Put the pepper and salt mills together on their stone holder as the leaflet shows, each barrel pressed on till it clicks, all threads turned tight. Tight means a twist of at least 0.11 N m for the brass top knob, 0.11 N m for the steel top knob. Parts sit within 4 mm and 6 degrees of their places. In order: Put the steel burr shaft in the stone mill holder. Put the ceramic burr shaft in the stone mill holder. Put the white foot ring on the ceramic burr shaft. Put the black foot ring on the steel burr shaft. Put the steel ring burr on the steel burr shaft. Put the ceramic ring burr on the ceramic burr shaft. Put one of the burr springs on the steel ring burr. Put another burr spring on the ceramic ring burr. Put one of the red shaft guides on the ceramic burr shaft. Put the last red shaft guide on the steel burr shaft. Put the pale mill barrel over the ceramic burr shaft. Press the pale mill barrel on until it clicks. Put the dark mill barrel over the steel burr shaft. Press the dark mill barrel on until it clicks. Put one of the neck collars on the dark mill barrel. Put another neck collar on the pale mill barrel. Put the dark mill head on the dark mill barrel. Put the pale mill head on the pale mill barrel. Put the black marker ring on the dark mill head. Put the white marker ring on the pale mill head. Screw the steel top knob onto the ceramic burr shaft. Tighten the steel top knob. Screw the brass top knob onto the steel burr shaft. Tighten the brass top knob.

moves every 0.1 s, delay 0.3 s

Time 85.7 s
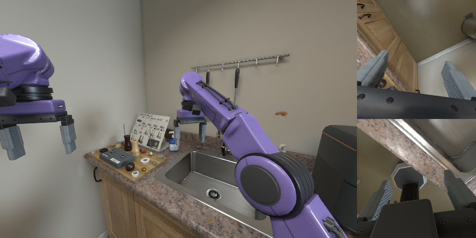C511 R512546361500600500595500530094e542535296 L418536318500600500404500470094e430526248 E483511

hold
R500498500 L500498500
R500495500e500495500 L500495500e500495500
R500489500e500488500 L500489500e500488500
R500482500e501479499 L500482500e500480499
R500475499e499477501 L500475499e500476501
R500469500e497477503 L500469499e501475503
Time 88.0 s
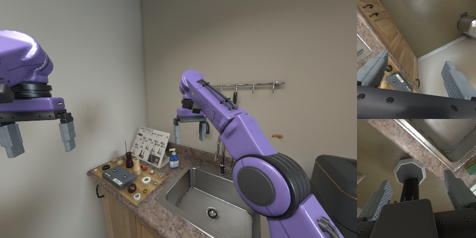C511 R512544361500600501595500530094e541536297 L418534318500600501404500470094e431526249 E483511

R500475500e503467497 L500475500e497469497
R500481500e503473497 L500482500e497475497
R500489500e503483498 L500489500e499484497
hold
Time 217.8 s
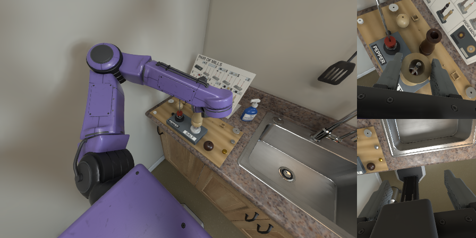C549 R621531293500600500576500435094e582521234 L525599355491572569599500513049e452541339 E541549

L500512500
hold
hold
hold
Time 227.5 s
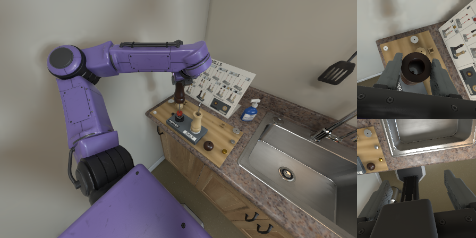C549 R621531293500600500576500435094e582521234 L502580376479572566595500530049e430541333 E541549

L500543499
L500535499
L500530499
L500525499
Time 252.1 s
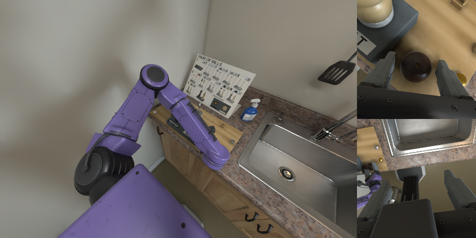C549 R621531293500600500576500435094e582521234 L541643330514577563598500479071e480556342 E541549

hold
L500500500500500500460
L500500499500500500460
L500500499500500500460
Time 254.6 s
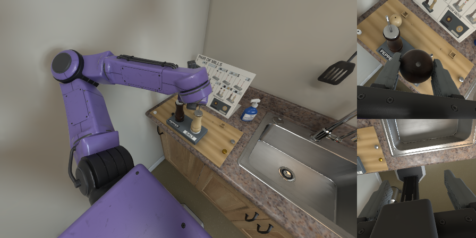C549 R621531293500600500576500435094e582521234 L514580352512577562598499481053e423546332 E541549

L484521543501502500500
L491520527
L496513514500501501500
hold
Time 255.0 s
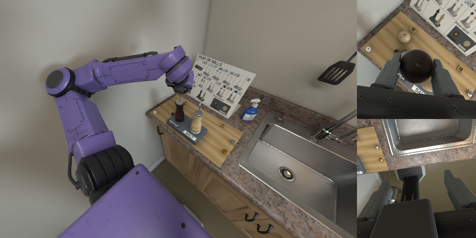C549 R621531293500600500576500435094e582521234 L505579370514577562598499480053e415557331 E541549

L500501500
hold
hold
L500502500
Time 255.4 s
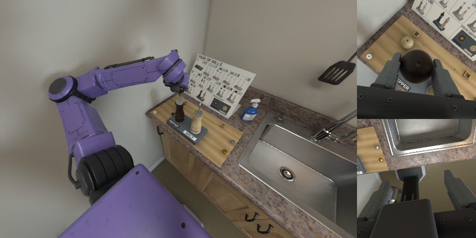C549 R621531293500600500576500435094e582521234 L503584375514577562598500478053e414559331 E541549

L500505500
L500507500
L500507500
L500505500
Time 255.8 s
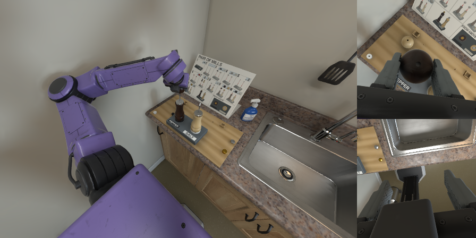C549 R621531293500600500576500435094e582521234 L503584375514577562598500478053e414559331 E541549

hold
hold
hold
L500511499
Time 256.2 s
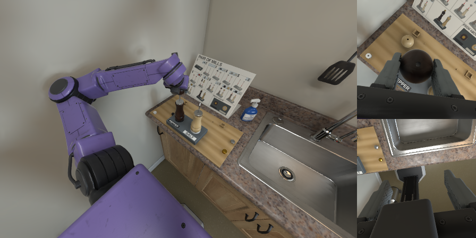C549 R621531293500600500576500435094e582521234 L503586375514577562598500478053e414560331 E541549

L500522499
L500530500
L500528500
L500522500
L500517499
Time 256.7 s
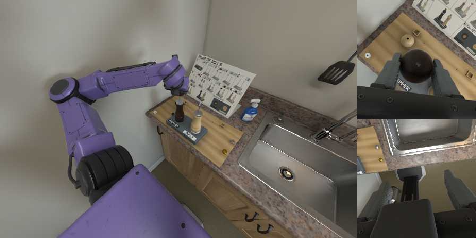C549 R621531293500600500576500435094e582521234 L503590375514577563598500479053e413562331 E541549

L500514499
L500512499
L500509499
hold
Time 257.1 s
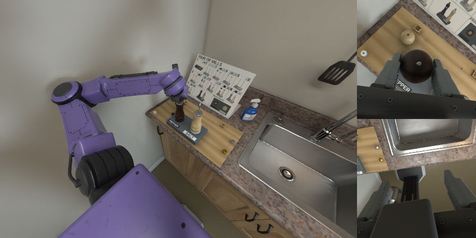C549 R621531293500600500576500435094e582521234 L503598375514577562598500478053e413565331 E541549

hold
L500500500
hold
hold
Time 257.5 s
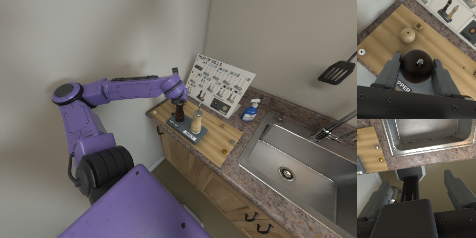C549 R621531293500600500576500435094e582521234 L503601375514577563598500478053e412565331 E541549

L500500500500500500516
hold
hold
hold
L501493505500501500510
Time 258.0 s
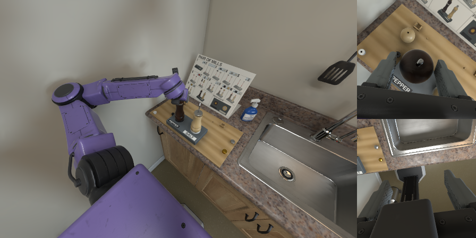C549 R621531293500600500576500435094e582521234 L503601375514577562598500478069e412565331 E541549

L503480514501502500500
L506472527499504500500
L510471540495507501500
L508482550492510502500
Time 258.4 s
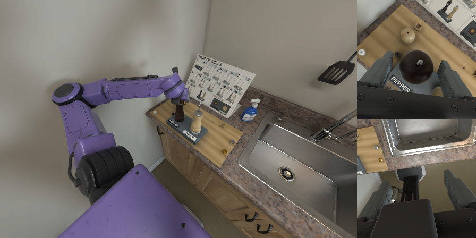C549 R621531293500600500576500435094e582521234 L503599376514577563597500478079e413565331 E541549

L500498556493513502500
L490516555496515501500
L482530551501517499500
L480543542503518498500
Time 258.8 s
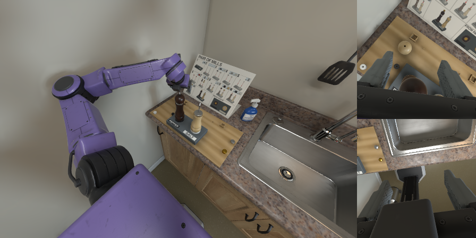C549 R621531293500600500576500435094e582521234 L505592391518581556595500468079e417559333 E541549

L485553533503519498500
L493561523503519498500
L502565514503518498500
L507564506503515498500
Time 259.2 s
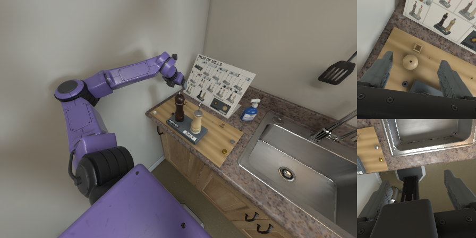C549 R621531293500600500576500435094e583521234 L501604406530581551587500450079e414565332 E541549

L511559499504511497500
L510546496503508497500
L507528495
hold
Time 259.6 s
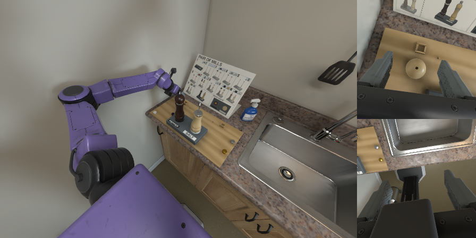C549 R621531293500600500576500435094e582521234 L502624410540578547576500435079e414569332 E541549

hold
L500501499
hold
L500502500
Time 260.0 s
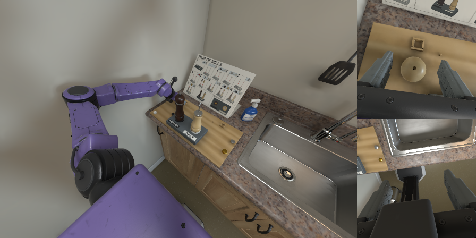C549 R621531293500600500576500435094e582521234 L503631409544577547574500433079e415569333 E541549

L500511500
L500521500
L500529500
L500530500
L499526500
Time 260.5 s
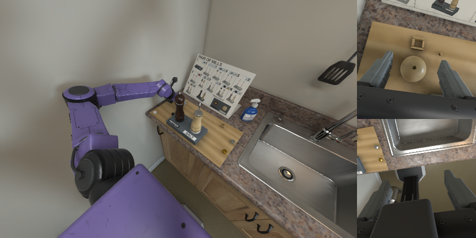C549 R621531293500600500576500435094e582521234 L503634409544577547574499432079e416569334 E541549

L500519500
L500511500
hold
hold
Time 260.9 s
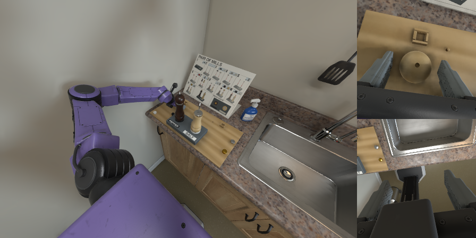C549 R621531293500600500576500435094e582521234 L503643409544577547574500432079e418569335 E541549

hold
L500500499500500500460
L500500499500500500460
L500500500500500500460
L500499500500500500460
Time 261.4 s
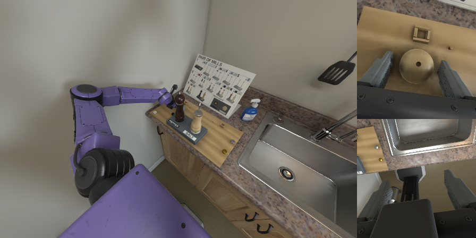C549 R621531293500600500576500435094e582521234 L503644409544577547574499433079e418569336 E541549

L500497501500500500490
L500483502500500500490
L501466504501500500490
L503448506501499500500
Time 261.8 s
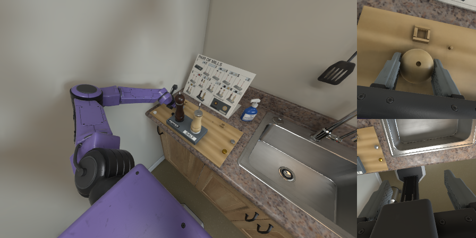C549 R621531293500600500576500435094e582521234 L503644409544577547574499433053e418569336 E541549

L504438507
L506432505
L508432502
L512433494
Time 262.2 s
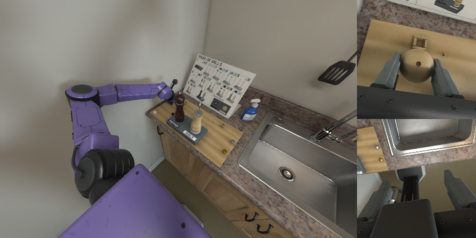C549 R621531293500600500576500435094e582521234 L504631411543576548574500433053e416568334 E541549

L516437485
L519442472
L520448462
L521453453
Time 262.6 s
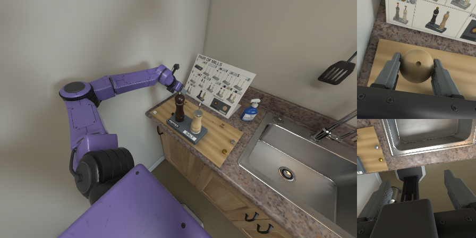C549 R621531293500600500576500435094e582521234 L507609410543576548574500433053e416564333 E541549

L520458448
L520462445
L520466443
L520471440
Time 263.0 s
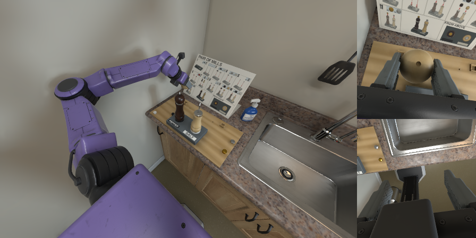C549 R621531293500600500576500435094e582521234 L514592396543576548574500433053e416561332 E541549

L520476438499501500500
L519484435
L518492435
L515504442
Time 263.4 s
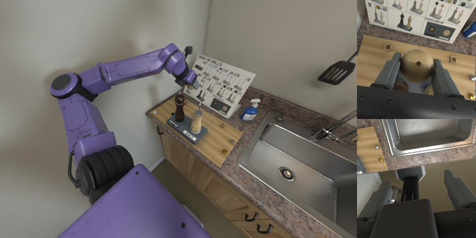C549 R621531293500600500576500435094e582521234 L520582377543576548574500433053e417556332 E541549

L512515452e508494503
L508515470
L504511484
hold
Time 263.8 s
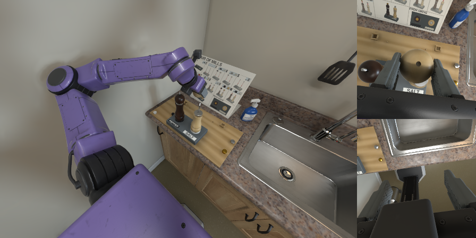C549 R621531293500600500576500435094e582521234 L526581358543576548574500433053e419551332 E541549

hold
hold
hold
L500502500
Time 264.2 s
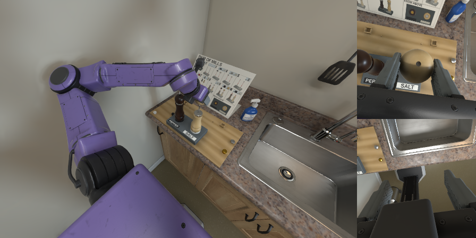C549 R621531293500600500576500435094e582521234 L527584354543577547574500433053e420552332 E541549

L500505500
L499507500
L499507500
L500505500
hold
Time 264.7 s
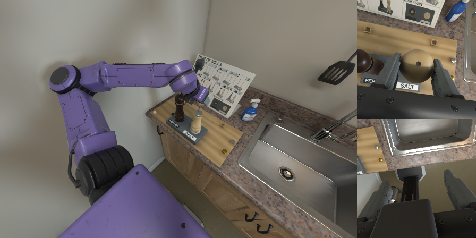C549 R621531293500600500576500435094e582521234 L527585354543577547574500433053e419552332 E541549

hold
hold
L500511500
L499523500
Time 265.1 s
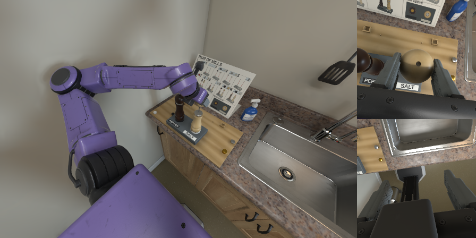C549 R621531293500600500576500435094e582521234 L527587354543577547574500433053e419553333 E541549

L499530499
L500528500
L500522499
L500517500
L500514499
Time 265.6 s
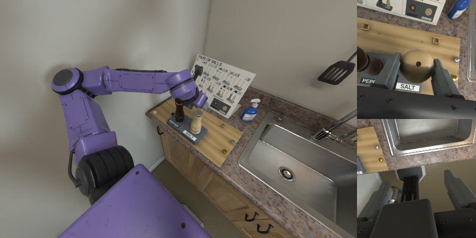C549 R621531293500600500576500435094e582521234 L527593354543577547574500433053e419555333 E541549

L500512499
L500508499
hold
hold
